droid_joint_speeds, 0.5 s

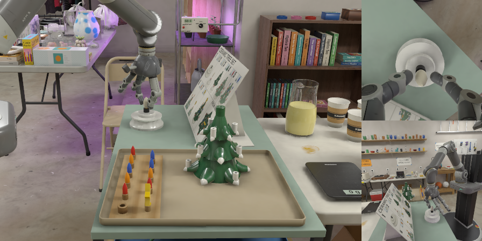R joints -1 34 21 93 -28 65 -101, 616 183 96, -1 5 -100, -32 95 5, 31, tips 0 -28 176, 30 125 157, 0 26 178, -30 122 159. Torso joints 674. Base. Camera 193 -1164 555, 36 86 -36, 93 -38 2

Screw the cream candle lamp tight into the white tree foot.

[0.00, 0.00, 0.00, 0.00, 0.00, 0.00, -0.03, 0.87, 0.000, 0.009, 0.000, 0.000, 0.000, 0.000, 0.000, -0.011, 0.000, 0.000, 0.000, 0.000, 0.000, 0.000, 0.000, 0.000]
